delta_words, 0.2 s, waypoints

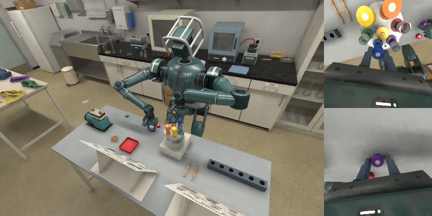R -155 927 886, -1 100 0, -97 -1 23, 41. L 58 698 735, 0 100 0, -51 0 86, 30. Base. Camera 943, -5 63 78, 100 8 0

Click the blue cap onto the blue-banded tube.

R right 0 close 40 L right 0 open 15 B500500500
